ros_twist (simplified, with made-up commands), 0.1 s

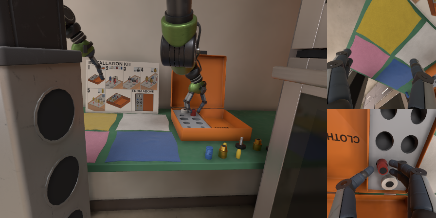R 635 -286 81, -4 5 -100, -47 88 6, 33, tips 0 -26 145, 12 24 146, -12 25 146. L 442 194 233, 0 0 -100, 70 -71 0, 126, tips 0 75 145, 12 -74 147, -12 -74 147. Base. Camera -312 -287 343, 95 16 -27, 18 -98 5

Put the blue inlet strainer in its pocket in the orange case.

right_twist: {linear: {x: 0.001, y: -0.003, z: 0.054}, angular: {x: 0.00, y: 0.00, z: 0.00}}
right_gripper: {position: 0.034}
right_thumb: {thumb_x: 0.000, thumb_y: 0.000, thumb_z: 0.000}
right_index: {index_x: 0.000, index_y: 0.000, index_z: 0.000}
right_middle: {middle_x: 0.000, middle_y: 0.000, middle_z: 0.000}
left_twist: {linear: {x: 0.000, y: 0.000, z: 0.000}, angular: {x: 0.00, y: 0.00, z: 0.00}}
left_gripper: {position: 0.126}
left_thumb: {thumb_x: 0.000, thumb_y: 0.000, thumb_z: 0.000}
left_index: {index_x: 0.000, index_y: 0.000, index_z: 0.000}
left_middle: {middle_x: 0.000, middle_y: 0.000, middle_z: 0.000}
cmd_vel: {linear: {x: 0.000, y: 0.000}, angular: {z: 0.00}}
